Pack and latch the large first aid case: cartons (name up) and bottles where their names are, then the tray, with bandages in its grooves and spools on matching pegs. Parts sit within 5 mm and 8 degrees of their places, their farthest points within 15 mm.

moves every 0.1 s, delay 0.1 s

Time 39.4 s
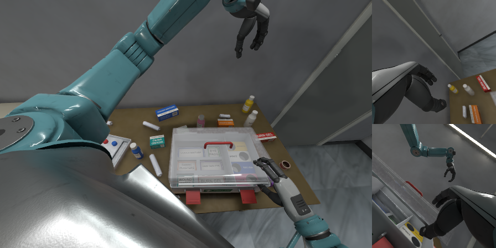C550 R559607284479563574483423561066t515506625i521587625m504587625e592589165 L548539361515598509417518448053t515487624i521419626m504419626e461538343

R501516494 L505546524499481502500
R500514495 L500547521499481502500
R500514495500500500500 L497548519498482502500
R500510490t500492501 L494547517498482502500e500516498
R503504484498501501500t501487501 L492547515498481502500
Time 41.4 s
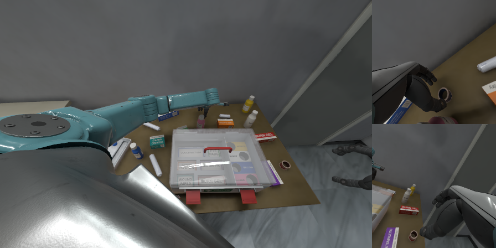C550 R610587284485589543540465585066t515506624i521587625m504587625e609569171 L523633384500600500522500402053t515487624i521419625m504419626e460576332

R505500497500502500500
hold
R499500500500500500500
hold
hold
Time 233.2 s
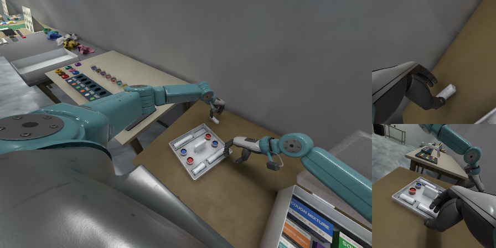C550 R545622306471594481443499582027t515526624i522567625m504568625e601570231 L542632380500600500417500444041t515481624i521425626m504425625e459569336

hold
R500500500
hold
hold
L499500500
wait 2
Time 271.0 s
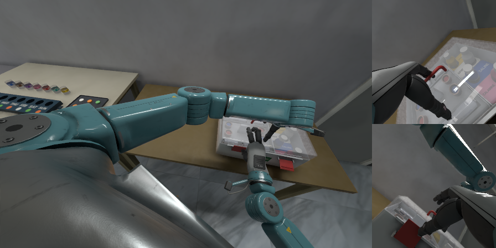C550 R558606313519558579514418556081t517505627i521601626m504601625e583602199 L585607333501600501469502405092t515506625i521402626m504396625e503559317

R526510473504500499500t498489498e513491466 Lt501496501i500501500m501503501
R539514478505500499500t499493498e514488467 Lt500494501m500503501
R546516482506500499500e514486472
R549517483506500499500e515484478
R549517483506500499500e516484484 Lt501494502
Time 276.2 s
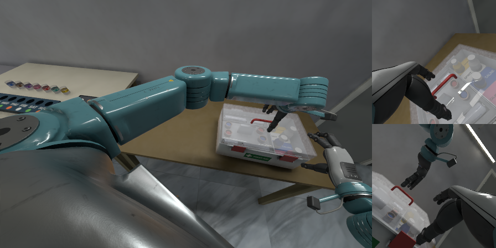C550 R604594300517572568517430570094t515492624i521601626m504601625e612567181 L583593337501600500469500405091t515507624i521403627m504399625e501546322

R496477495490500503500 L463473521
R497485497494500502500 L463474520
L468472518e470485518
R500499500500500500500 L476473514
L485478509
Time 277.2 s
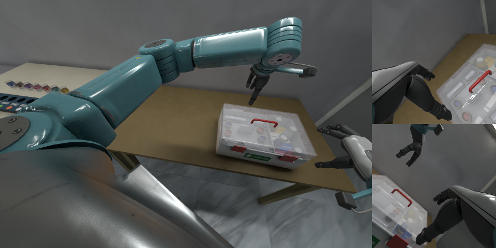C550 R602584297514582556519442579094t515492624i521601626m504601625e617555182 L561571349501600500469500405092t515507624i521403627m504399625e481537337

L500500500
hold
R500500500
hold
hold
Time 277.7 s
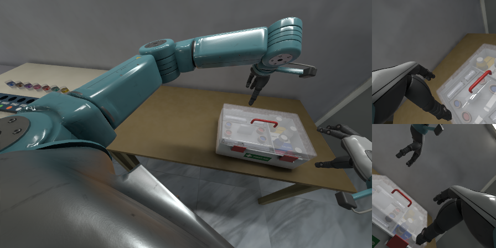C550 R602584297514582556519442579094t515492624i521601626m504601625e617555182 L561571349501600500469500405092t515507624i521403627m504399625e481537337

hold
hold
hold
hold
hold
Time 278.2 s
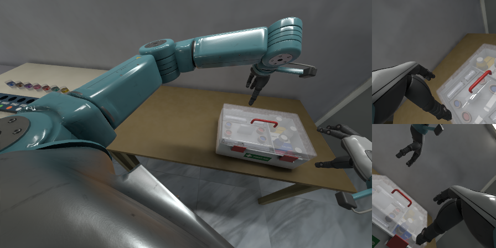C550 R602584297514582556519442579094t515492624i521601626m504601625e617555182 L561571349501600500469500405092t515507624i521403627m504399625e481537337

done
